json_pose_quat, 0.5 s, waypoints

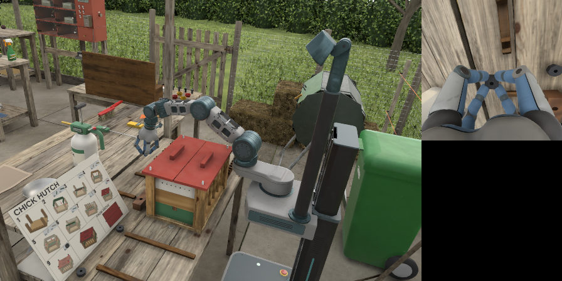R 783 -79 91, 20 -5 -98, -55 82 -15, 23, tips 0 -21 155, 21 0 156, 0 21 155, -21 0 156. Base. Camera 6 1245 950, 26 -85 -45, -94 -33 8
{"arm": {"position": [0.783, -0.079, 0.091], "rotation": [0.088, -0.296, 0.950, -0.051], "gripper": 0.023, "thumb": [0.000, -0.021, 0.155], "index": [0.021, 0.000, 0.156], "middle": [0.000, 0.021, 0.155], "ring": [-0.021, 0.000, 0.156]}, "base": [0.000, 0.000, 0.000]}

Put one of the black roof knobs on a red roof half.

{"arm": {"position": [0.710, -0.067, 0.217], "rotation": [0.075, -0.324, 0.942, -0.044], "gripper": 0.008, "thumb": [0.000, 0.000, 0.144], "index": [-0.012, 0.000, 0.134], "middle": [0.000, -0.012, 0.134], "ring": [0.013, 0.000, 0.134]}}
